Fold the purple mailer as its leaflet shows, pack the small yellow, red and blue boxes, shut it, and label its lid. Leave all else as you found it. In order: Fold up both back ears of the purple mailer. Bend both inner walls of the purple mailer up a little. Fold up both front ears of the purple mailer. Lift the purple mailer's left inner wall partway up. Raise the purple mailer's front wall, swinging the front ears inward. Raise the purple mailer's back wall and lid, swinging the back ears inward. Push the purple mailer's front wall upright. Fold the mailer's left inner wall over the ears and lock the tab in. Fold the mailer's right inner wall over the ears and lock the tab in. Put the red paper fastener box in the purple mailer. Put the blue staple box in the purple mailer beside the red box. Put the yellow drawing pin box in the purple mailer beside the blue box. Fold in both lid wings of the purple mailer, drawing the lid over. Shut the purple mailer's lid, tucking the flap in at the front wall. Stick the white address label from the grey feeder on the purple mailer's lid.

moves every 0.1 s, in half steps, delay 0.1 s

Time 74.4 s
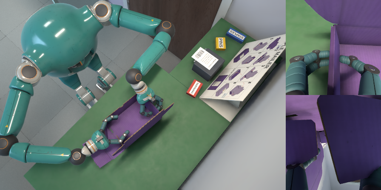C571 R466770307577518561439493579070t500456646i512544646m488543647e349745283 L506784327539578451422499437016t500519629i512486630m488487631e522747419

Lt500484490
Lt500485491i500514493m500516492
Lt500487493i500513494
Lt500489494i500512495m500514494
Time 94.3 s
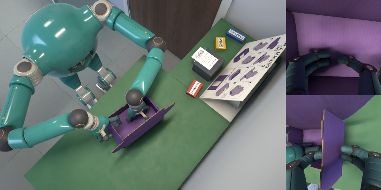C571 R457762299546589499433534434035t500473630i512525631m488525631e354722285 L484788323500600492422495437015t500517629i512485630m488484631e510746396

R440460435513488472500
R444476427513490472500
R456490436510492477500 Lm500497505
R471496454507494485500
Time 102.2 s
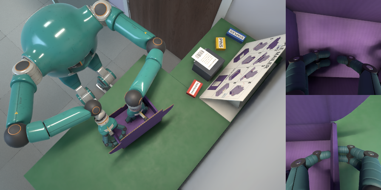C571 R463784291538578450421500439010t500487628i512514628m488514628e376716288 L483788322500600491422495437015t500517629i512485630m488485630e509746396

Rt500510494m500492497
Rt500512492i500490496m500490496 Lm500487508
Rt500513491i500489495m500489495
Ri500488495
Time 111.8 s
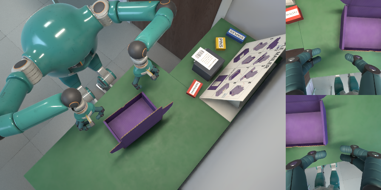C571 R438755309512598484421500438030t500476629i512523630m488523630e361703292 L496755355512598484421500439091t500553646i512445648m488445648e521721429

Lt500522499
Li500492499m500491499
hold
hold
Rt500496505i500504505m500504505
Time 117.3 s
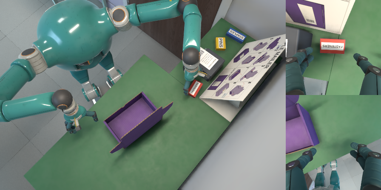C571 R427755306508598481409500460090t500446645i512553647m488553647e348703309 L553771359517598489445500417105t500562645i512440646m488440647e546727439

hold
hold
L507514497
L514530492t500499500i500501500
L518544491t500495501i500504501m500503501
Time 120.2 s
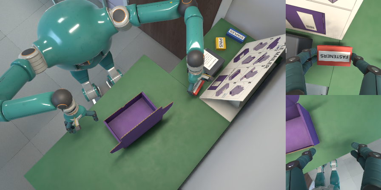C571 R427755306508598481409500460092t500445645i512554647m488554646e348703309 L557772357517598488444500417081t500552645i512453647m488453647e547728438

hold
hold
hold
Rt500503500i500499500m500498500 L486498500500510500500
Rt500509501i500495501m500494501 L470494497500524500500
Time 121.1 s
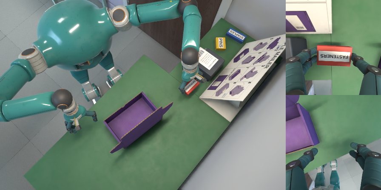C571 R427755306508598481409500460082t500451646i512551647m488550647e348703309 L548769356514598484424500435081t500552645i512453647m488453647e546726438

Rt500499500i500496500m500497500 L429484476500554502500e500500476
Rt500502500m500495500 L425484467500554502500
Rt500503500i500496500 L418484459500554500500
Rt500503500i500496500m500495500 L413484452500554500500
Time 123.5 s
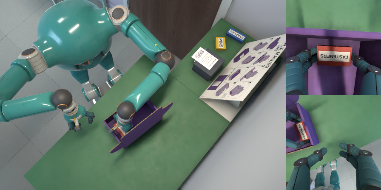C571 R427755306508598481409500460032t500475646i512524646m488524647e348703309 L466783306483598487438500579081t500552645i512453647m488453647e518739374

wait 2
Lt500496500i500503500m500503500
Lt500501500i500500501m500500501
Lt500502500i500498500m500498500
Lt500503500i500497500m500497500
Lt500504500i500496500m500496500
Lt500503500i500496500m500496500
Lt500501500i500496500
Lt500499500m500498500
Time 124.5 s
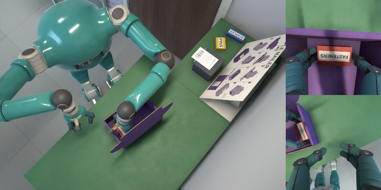C571 R427755306508598481409500460034t500474646i512525646m488525647e348703309 L466783306483598487438500579091t500556645i512448647m488448647e518739374

L500488500t500498500
L500462500
L499430504t500501500i500499499m500498499
L497406508t500501500
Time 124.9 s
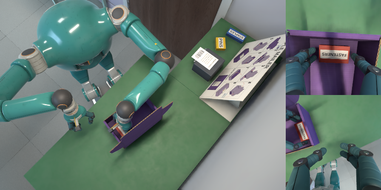C571 R427755306508598481409500460034t500474646i512525646m488525647e348703309 L466775306483598487438500579090t500555645i512447647m488447647e517735373

L508404524500494500500i500499500
L535424547500484500500m500499500
L560450565500476498500t500499500i500500501m500501500
L573474573498472498500i500501500
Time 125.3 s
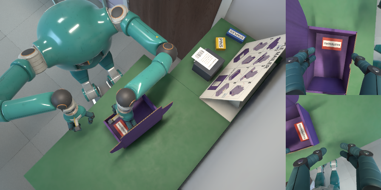C571 R427755306508598481409500460034t500474646i512525646m488525647e348703309 L471759313485598486432500574093t500555645i512446647m488446646e520727377

L580490577498470498500t500497500i500502500m500503500
L580496577500470500500t500493501i500505500m500505501
L580494577500470500500t500499500i500501500m500502500e555494593
L580494577500468498500t500496500i500503500m500504500e546490595
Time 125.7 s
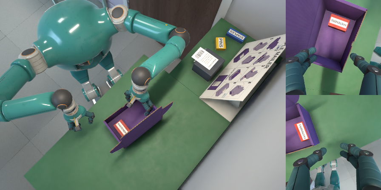C571 R427755306508598481409500460034t500474646i512525646m488525647e348703309 L491756332490598481416502554084t500551646i512449647m488450647e537726400

L580494575500468498500t500502500i500501500m500501500e538492596
L583496573502470498500t500497500i500504500m500503500e533496601
L583496573502470500500t500501500i500501500m500501500e523494599
L587498572500470498500m500499500e516492604
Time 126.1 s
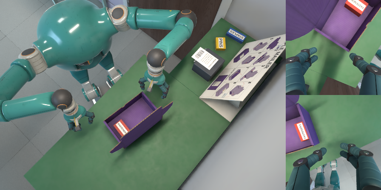C571 R427755306508598481409500460034t500474646i512525646m488525647e348703309 L509755348496598479405503532082t500550646i512451647m488452646e545724422

L587500570500470498500t500500499m500499500
L590500568500468498500t500499500
L588500566500468498500t500498500i500501500m500502500
L588500566502468498500t500495500i500505500m500505500
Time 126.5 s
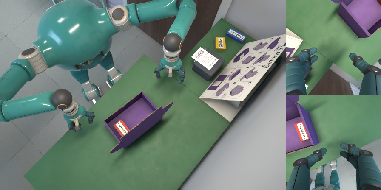C571 R427755306508598481409500460034t500474646i512525646m488525647e348703309 L528755363502598478400504509082t500550645i512451647m488451647e545723444

L588500566502470498500t500498500i500501500m500502500
L588500566500470498500t500495500i500504500m500504500
L588500566501468496500t500501500i500501500m500501500
L588500566501468496500t500497500i500504500m500504500
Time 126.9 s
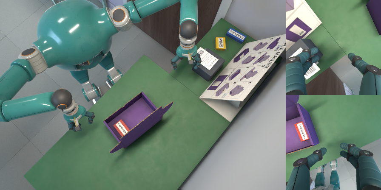C571 R427755306508598481409500460034t500474646i512525646m488525647e348703309 L548755378508598480401505485074t500546645i512454647m488455646e541720461

L588500566500470498500t500501500i500501500m500501500
L590502568500468498500m500499500
L587506570500468498500t500500501m500499500e481496537
L585510570501470496500t500499500
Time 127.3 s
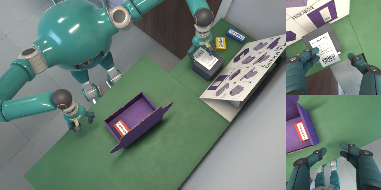C571 R427755306508598481409500460034t500474646i512525646m488525647e348703309 L568755393514598483408506462074t500547645i512456647m488455647e535718471

L583512569503470496500t500497500i500502500m500502500
L585514572502468498500t500494500i500504500m500505500
L583514569500468498500t500499500i500501500m500501500
L583516571502470498500m500501500
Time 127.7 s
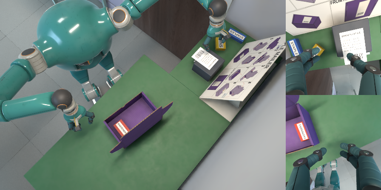C571 R427755306508598481409500460034t500474646i512525646m488525647e348703309 L586758409518598488419508441067t500542646i512458647m488458647e533717475

L583516571502470498500t500501500i500501500
L585518572503468496500i500501500
L584522567501470496500t500498500i500502500m500502500
L579534562500476498500t500494500i500504500m500505500
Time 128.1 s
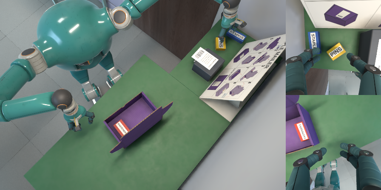C571 R427755306508598481409500460034t500474646i512525646m488525647e348703309 L605763424521597493435509425068t500543646i512458647m488458647e534717474

L566540550500484498500t500498500i500502500m500502500
L543540532502492498500t500501500i500499500m500499500
L522528514t500502500i500498500m500498500
L510514504
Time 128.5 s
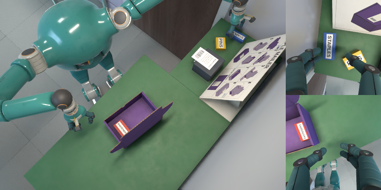C571 R427755306508598481409500460034t500474646i512525646m488525647e348703309 L615771432522597496441510420065t500542646i512459647m488459647e536719470

hold
hold
hold
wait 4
L507508505i500501500m500501500
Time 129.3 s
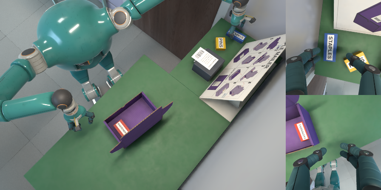C571 R427755306508598481409500460034t500474646i512525646m488525647e348703309 L616771432522597496441510420066t500542646i512459647m488459647e537719470

L516520511t500497500i500503500m500503500
L521540510t500496500
L518554503t500497500i500503500m500503500
L513548498t500497500i500502500m500502500
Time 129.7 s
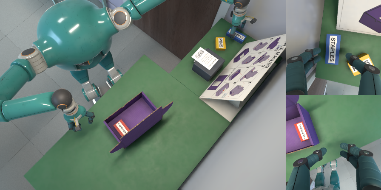C571 R427755306508598481409500460034t500474646i512525646m488525647e348703309 L619777434522597496441510420061t500539646i512461647m488461647e538721468

L508534499t500494499i500505499m500505499
L504518501t500499500i500501500m500501500
Lt500501500
hold
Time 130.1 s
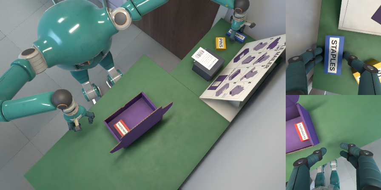C571 R427755306508598481409500460034t500474646i512525646m488525647e348703309 L621784434522597496441510420056t500536645i512463647m488464646e539722467

Lt500495500i500504500m500504500
Lt500495500i500505500m500505500
Lt500495500i500505500
Lt500495500i500505500m500505500
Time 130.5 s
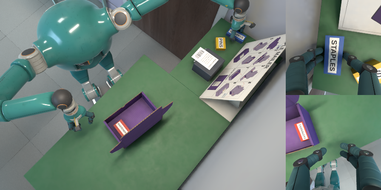C571 R427755306508598481409500460034t500474646i512525646m488525647e348703309 L621784434522597496441510420049t500533646i512467647m488467646e539722467

Lt500495500i500505500m500505500
Lt500495500i500505500m500505500
Lt500500499i500505500m500505500
Lt500497499i500502499m500502499
Lt500493498i500504499m500503499
Li500502499
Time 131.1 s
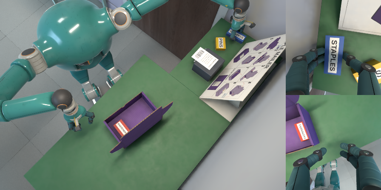C571 R427755306508598481409500460034t500474646i512525646m488525647e348703309 L621784434522597496441510420042t500529645i512471647m488471646e539722467

hold
L500492500i500503499m500504499
L500480500i500504499
L500458500t500495499
L500444500
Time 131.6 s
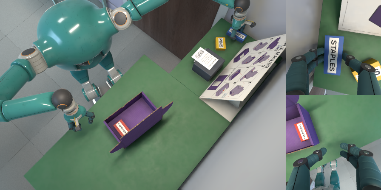C571 R427755306508598481409500460034t500474646i512525646m488525647e348703309 L621781434522597496441510420041t500529645i512471646m488471646e539722467

L500450500
L498466500
L500482500
hold
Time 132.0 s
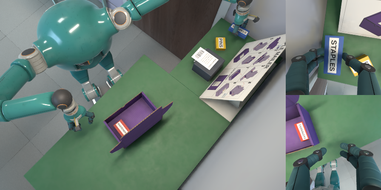C571 R427755306508598481409500460034t500474646i512525646m488525647e348703309 L621771434522597496441510420041t500529645i512471646m488471646e539721466

L500498500
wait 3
L479492482
L454484462e485492526
L431474443500504500500
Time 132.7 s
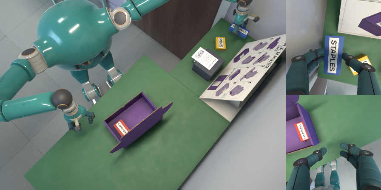C571 R427755306508598481409500460034t500474646i512525646m488525647e348703309 L619771432522597496441510420041t500529645i512471646m488471646e538721467

L417466431
L409464425500504500500
L409464425500506502500
L410464423500506502500
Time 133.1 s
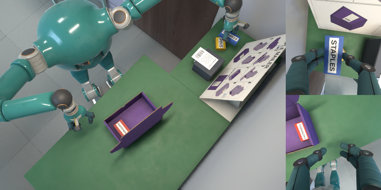C571 R427755306508598481409500460034t500474646i512525646m488525647e348703309 L600763416523597495439511422041t500529645i512471646m488471646e535718473

L408464421498506502500
L408470423
L409476425500504502500
L408486421500506502500
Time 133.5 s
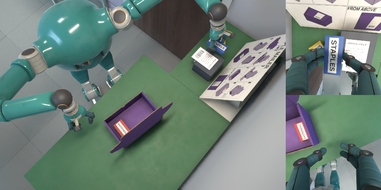C571 R427755306508598481409500460034t500474646i512525646m488525647e348703309 L579756399523597494436510424041t500529645i512471646m488471646e537718468

L406494421500506500500
L406498421500506500500
L406500421500506502500e524512429
L406500421500504502500e522508421
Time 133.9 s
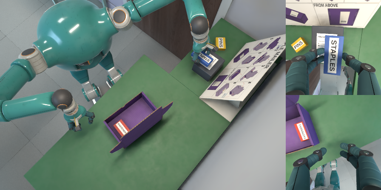C571 R427755306508598481409500460034t500474646i512525646m488525647e348703309 L559755382523597493433510427041t500529645i512471646m488471646e543721456

L404498420500504502500e520512410
L406500423500506502500e513512401
L408500421500506500500e506508397
L406500421500504500500e493486399
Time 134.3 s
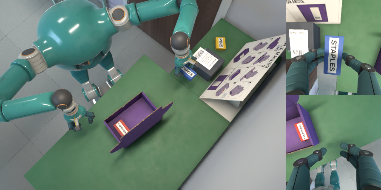C571 R427755306508598481409500460034t500474646i512525646m488525647e348703309 L540755367522597492430510429041t500529645i512471646m488471646e545723440

L404500420500504502500e482472404
L404498422500506502500e472462406
L406498423500506500500e463458408
L408498421498506500500e457468407
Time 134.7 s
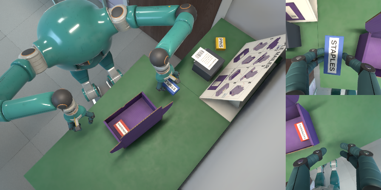C571 R427754306508598481409500460034t500474646i512525646m488525647e348703309 L517755348522597492427511432041t500529645i512471646m488471646e540716413

L406500421e450480402
L406500423500504502500e440472411
L406500423500506502500e433472415
L408510423498506500500
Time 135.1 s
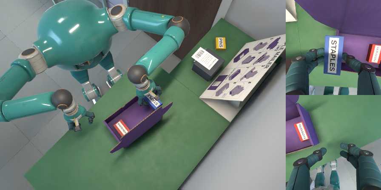C571 R427755306508598481409500460034t500474646i512525646m488525647e348703309 L499755333521597491425511434041t500529645i512471646m488471646e531712397

L417530431498506500500
L445568454
L475598479
L493596495
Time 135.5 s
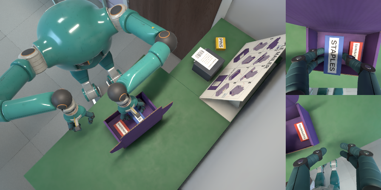C571 R427755306508598481409500460034t500474646i512525646m488525647e348703309 L482762318521597490423511437041t500529645i512471646m488471646e518713381

L498578500
L500552500
L500530500
L500516500
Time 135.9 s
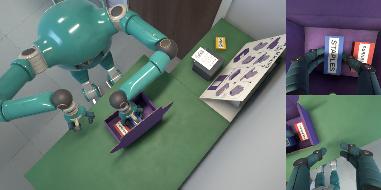C571 R427755306508598481409500460034t500474646i512525646m488525647e348703309 L481780317521597490423510437041t500529645i512471646m488471646e520723378

L500510500
hold
hold
hold
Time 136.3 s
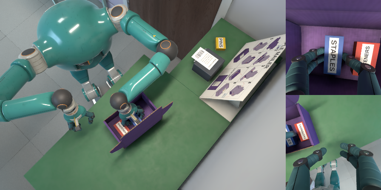C571 R427755306508598481409500460034t500474646i512525646m488525647e348703309 L481782317521597490423510437041t500529645i512471646m488471646e520723378

Lt500497500i500502500m500502500
L502494500t500501500i500501500m500501500
L502470500t500501500i500498500m500498500
L500438502i500499500m500499500e491464505
L503406505t500501500i500498500m500498500e492448513
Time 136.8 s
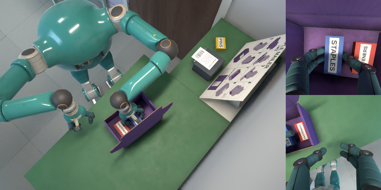C571 R427755306508598481409500460034t500474646i512525646m488525647e348703309 L481778317521597490423510437044t500531646i512470646m488470646e520722379

L514392513500498500500
L544412540500492500500t500507500i500494500m500494500
L572446567500486502500t500504500i500496500m500496500
L590472580500482502500t500508500i500493500m500493500
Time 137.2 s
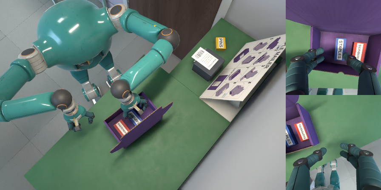C571 R427755306508598481409500460034t500474646i512525646m488525647e348703309 L487758324521597490425510434050t500534646i512467646m488467646e521712384

L593486585500480502500t500504500i500497500m500497500
L593494585500480502500t500506500i500495500m500495500e557502603
L593494585500480500500m500496500e548502608
L593494585498480500500t500504500i500495500m500495500e540508608
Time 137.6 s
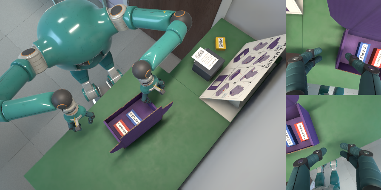C571 R427755306508598481409500460034t500474646i512525646m488525647e348703309 L510755345521597492437507422062t500541646i512461646m488461646e538712411

L593496585498480502500t500503500i500496500m500496500e534516609
L593500585500482502500t500503500i500496500m500496500e524516608
L592500587500482500500t500504500i500496500m500496500e514516606
L591500585500480500500e505514602
